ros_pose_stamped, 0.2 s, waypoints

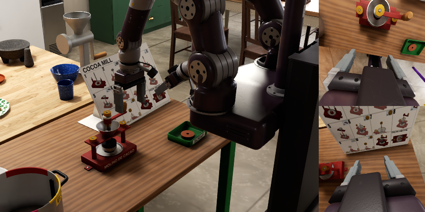R 509 -167 1047, 71 3 -70, 4 -100 0, 70. L 410 138 1125, 1 1 -100, -2 -100 -1, 94. Base. Camera -499 1088 1786, 57 -69 -45, -77 -64 0
right_pose: {position: {x: 0.5085, y: -0.1675, z: 1.0465}, orientation: {x: -0.922, y: -0.017, z: -0.387, w: 0.010}}
right_gripper: {position: 0.0700}
left_pose: {position: {x: 0.4098, y: 0.1377, z: 1.1254}, orientation: {x: -1.000, y: 0.008, z: -0.003, w: 0.004}}
left_gripper: {position: 0.0940}
base: {forward: 0.0000, left: 0.0000, turn_left: 0.000}

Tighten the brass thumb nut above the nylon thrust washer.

finished: true
